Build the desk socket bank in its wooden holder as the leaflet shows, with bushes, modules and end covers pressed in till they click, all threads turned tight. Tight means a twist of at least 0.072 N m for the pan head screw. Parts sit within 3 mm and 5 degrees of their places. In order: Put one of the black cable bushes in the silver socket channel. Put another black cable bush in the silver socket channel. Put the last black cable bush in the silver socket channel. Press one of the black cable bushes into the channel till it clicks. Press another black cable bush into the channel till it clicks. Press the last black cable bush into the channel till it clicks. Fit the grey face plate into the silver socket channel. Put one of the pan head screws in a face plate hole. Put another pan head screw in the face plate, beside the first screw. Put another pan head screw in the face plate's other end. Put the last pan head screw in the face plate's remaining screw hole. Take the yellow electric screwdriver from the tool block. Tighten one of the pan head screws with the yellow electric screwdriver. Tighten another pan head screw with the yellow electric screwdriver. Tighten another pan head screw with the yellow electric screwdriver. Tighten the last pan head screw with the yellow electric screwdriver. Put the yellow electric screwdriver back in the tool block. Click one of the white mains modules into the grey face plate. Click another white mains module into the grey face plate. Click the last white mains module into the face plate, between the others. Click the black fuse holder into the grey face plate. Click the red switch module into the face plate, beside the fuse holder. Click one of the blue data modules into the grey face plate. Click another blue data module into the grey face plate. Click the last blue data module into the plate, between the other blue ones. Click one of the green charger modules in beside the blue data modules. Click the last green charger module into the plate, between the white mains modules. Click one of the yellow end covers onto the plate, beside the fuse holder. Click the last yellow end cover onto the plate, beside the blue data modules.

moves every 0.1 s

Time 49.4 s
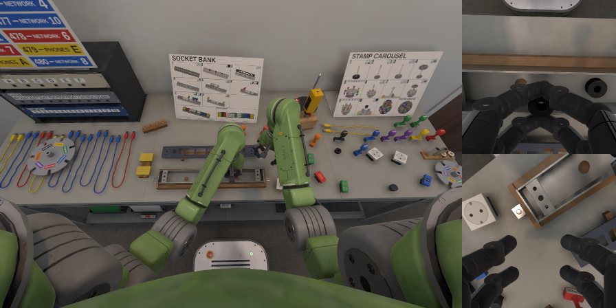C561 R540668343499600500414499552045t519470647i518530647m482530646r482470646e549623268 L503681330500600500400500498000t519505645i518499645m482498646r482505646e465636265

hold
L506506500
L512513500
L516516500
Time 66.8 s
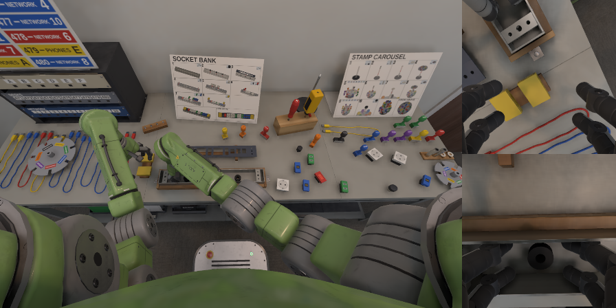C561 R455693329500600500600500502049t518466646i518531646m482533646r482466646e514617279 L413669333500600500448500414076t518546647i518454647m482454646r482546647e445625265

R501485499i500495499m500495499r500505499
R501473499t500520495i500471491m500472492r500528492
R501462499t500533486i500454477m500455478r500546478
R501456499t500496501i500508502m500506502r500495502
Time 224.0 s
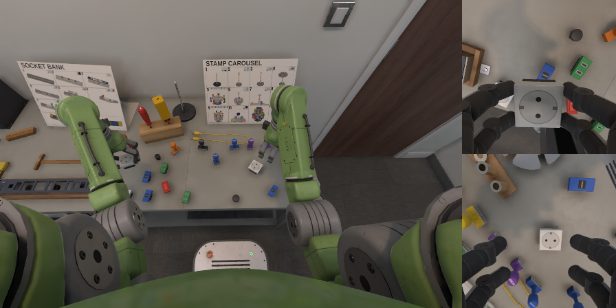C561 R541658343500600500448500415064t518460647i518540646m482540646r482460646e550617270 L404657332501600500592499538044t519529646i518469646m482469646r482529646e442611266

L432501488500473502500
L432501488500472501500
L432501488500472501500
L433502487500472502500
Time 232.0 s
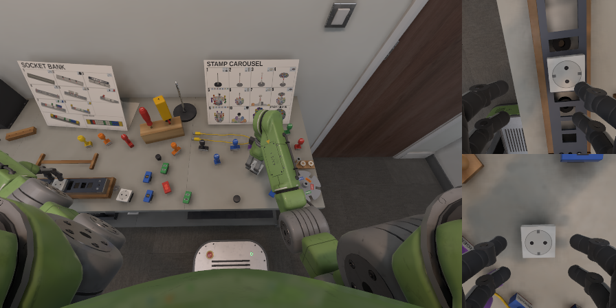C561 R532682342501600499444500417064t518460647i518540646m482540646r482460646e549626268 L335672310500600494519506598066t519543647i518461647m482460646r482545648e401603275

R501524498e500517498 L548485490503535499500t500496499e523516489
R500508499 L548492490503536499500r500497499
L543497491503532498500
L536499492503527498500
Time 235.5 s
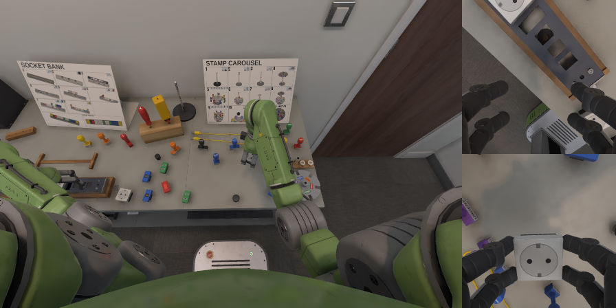C561 R522668343500600500469500405043t518470646i518529646m482530646r482471646e545623271 L356669306500600500570500572064t519540646i518461647m482460646r482540647e421612265

R455490497500462500500
R454494497500462500500
R454496496500463501500
R455497496500463501500
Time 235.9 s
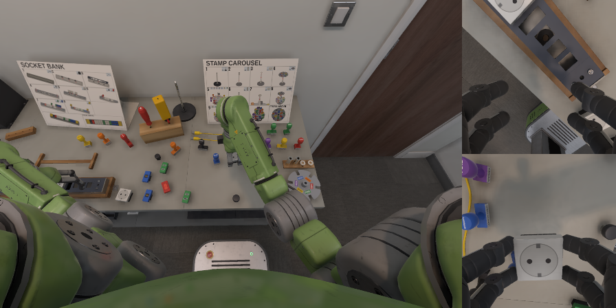C561 R503665341501600500523499403043t518470646i518529646m482530646r482471646e538619275 L356669306500600500570500572064t519540646i518461647m482460646r482540647e422612265

R455498496500463501500
R454499496500463501500
R454500497501463501500
R454501497501463501500
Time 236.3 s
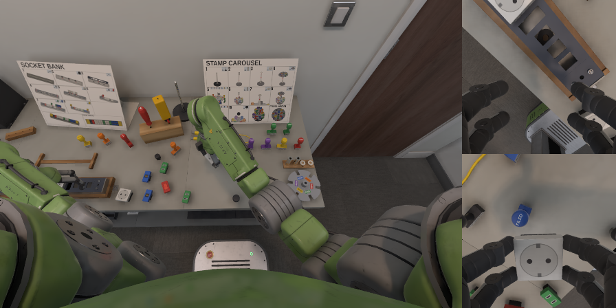C561 R483665340501600500570499428043t518470646i518529646m482530646r482471646e528615279 L356669306500600500570500572064t519540646i518461647m482460646r482540647e422612265

R455503497500463501500
R454504496500462501500
R455505496500463502500
R459505497501467502500
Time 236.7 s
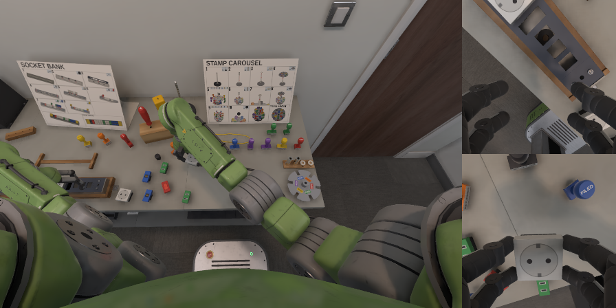C561 R464667339501600499597499475043t518470646i518529646m482530646r482471646e517610284 L357669306500600500570500572064t519540646i518461647m482460646r482540647e422612264

R466504498501472502500
R480502498501482501500
hold
R501499500
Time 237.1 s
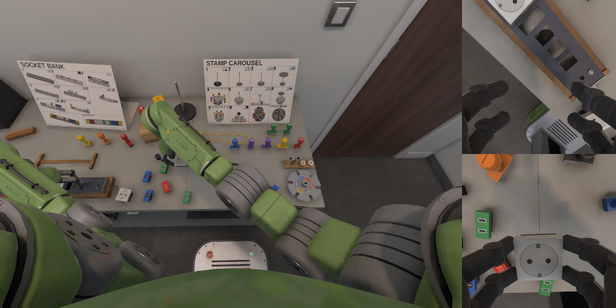C561 R455669338501600500600499502043t518470646i518529646m482530646r482471646e511607286 L357669306500600500570500572064t519540646i518461647m482460646r482540647e422612264

hold
hold
hold
hold
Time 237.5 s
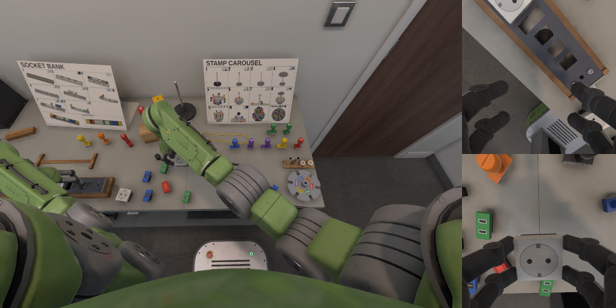C561 R454669339500600500600500502043t518470646i518529646m482530646r482471646e511607286 L357669306500600500570500572064t519540646i518461647m482460646r482540647e422612264

B500501500
Rt500514496i500477493r500522493 B500504500
B499509500
B498515500
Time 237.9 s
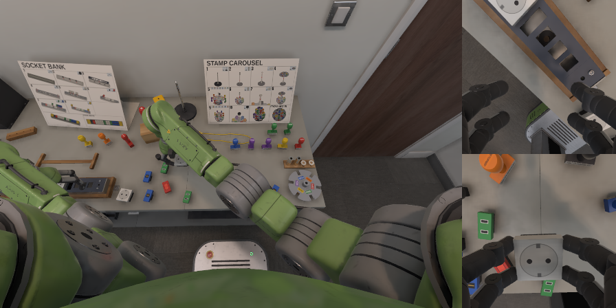C561 R454668339500600500600500502044t518470646i518529646m482530646r482471646e510607285 L356668306500600500570500572064t519540646i518461647m482460646r482540647e421612264

Rt500515496i500476492m500475492r500524492 B498520500
B497525500
B497529500
B496533500
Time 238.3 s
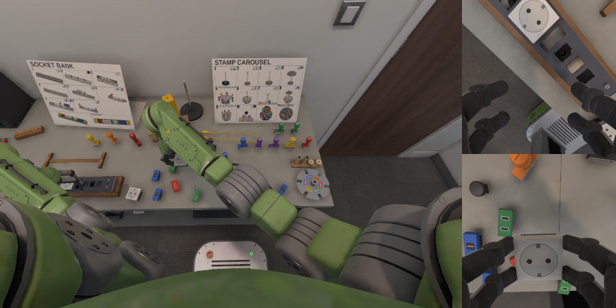C561 R454669339500600500600500502043t518470646i518529646m482530646r482471646e510607286 L356669306500600500570500572064t519540646i518461647m482460646r482540647e421612264

B496537500
B495542499
B495546499
B495549500
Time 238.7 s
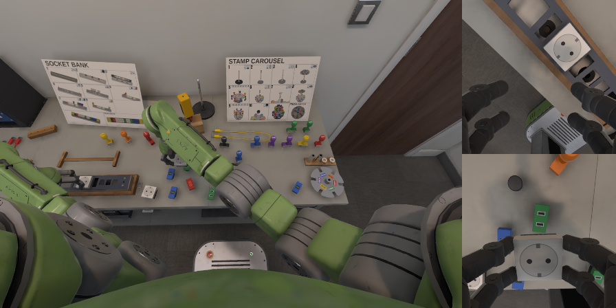C561 R454669339500600500600500502043t518470646i518529646m482530646r482471646e510607286 L356668306500600500570500572064t519540646i518461647m482460646r482540647e421612264

B494552500
B494554500
B493557500
B493559500
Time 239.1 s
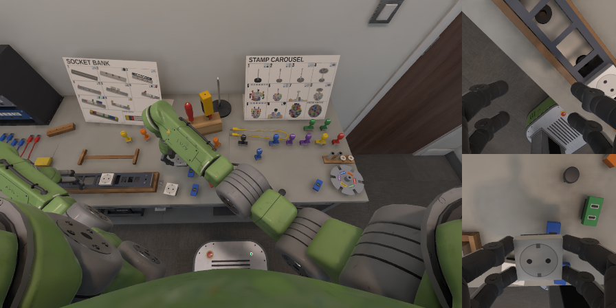C561 R454669339500600500600500502043t518470646i518529646m482530646r482471646e511607286 L356669306500600500570500572064t519540646i518461647m482460646r482540647e422612264

B493561499
B494562499
B493562500
B493563500
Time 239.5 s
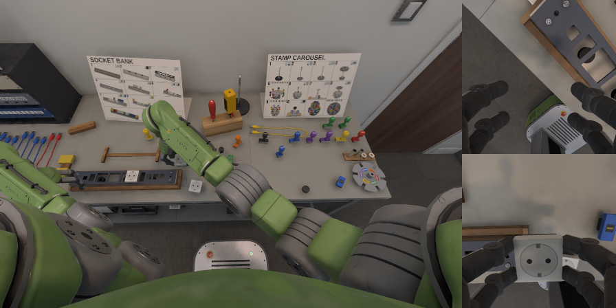C561 R454669339500600500600500502043t518470646i518529646m482530646r482471646e511607286 L357669306500600500570499572064t519540646i518461647m482460646r482540647e422612265

B493563500
B493563499
B493561500
B493560500
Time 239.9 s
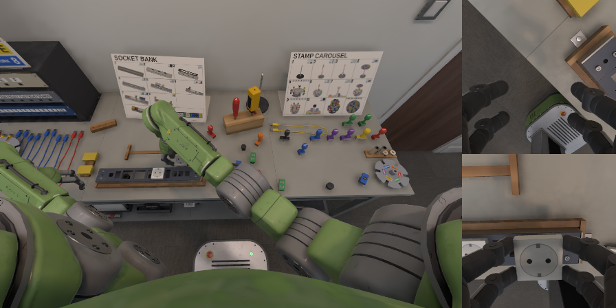C561 R455669339500600500600500502043t518470646i518529646m482530646r482471646e511607286 L357669306500600500570499572064t519540646i518461647m482460646r482540647e422612264

B494558500
R502499499 B494556499
B494554500
B494551500
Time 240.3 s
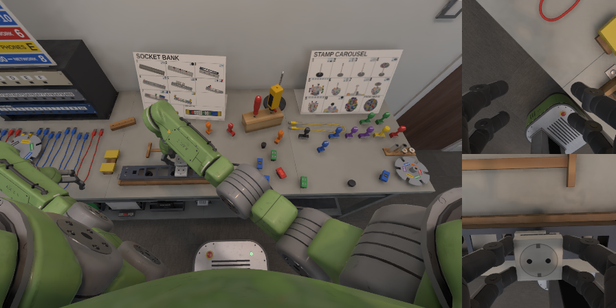C561 R455669339500600500600500502043t518470646i518529646m482530646r482471646e511607285 L357669306500600500570500572064t519540646i518461647m482460646r482540647e422612264

B495548500
B495544499
B495540500
B496536500
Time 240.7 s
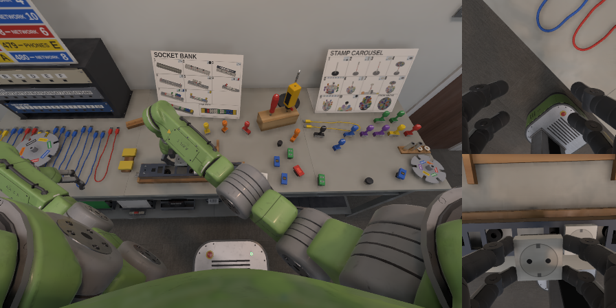C561 R455669339500600500600500502043t518470646i518529646m482530646r482471646e512607286 L357669306500600500570499572064t519540646i518461647m482460646r482540647e423612264

B497533500
B497528499
B497523500
B498518500
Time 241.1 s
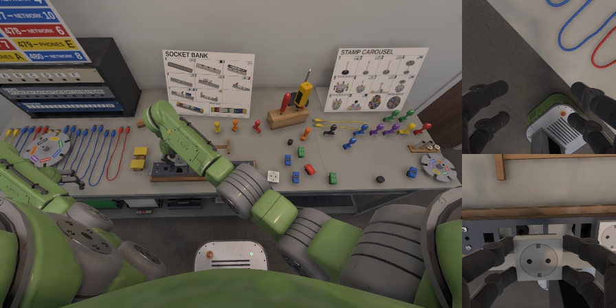C561 R455669339500600500600500502043t518470646i518529646m482530646r482471646e512607286 L357669306500600500570499572064t519540646i518461647m482460646r482540647e423612264

B499513500
B499508500
hold
hold
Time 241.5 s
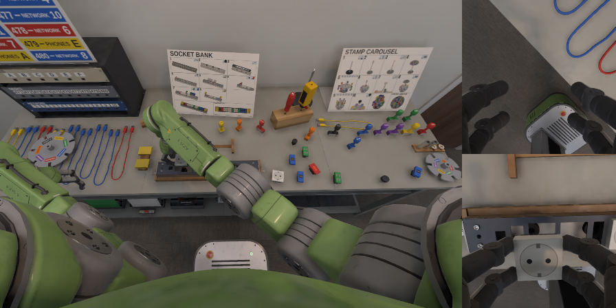C561 R455669339500600500600500502043t518470646i518529646m482530646r482471646e512607286 L357669306500600500570499572064t519540646i518461647m482460646r482540647e423612264

R502501499
R503512499
R504524499500501500500
R504528498
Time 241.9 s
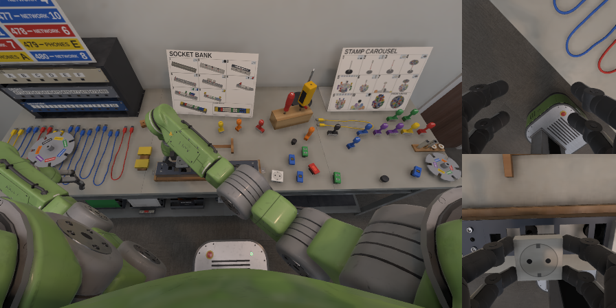C561 R455674339500600500600500501043t518470646i518529646m482530646r482471646e511609286 L357668306500600500570500572064t519540646i518461647m482460646r482540647e422612265

R503522499
R502512499
R502504499500500501500
hold
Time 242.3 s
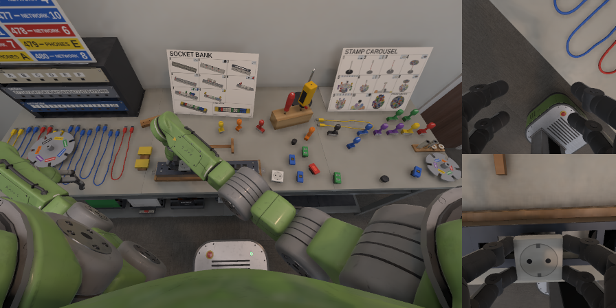C561 R456680339500600500600500501043t518470646i518529646m482530646r482471646e512612285 L357669306500600500570500572064t519540646i518461647m482460646r482540647e422612264

hold
hold
hold
R500499499
R500500499
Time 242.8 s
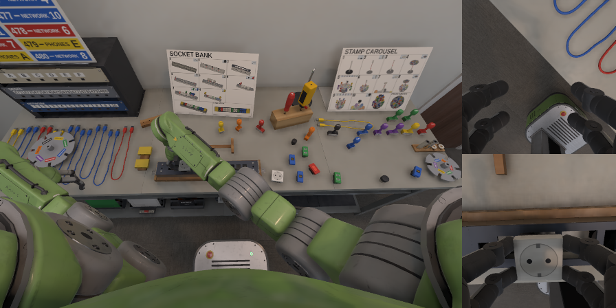C561 R456680339500600500600500501043t518470646i518529646m482530646r482471646e512612285 L357669306500600500570500572064t519540646i518461647m482460646r482540647e422612264

R500503499
R501506499
R501507499
R501506499
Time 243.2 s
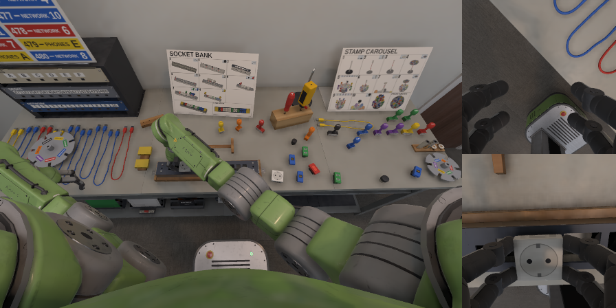C561 R456683339500600500600500501043t518470646i518529646m482530646r482471646e512612286 L357669306500600500570500572064t519540646i518461647m482460646r482540647e422612264

R501503499
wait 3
Rt500508498i500488497m500487497r500513497
Rt500499500i500499500m500499500r500501500
Ri500501500m500501500r500499500
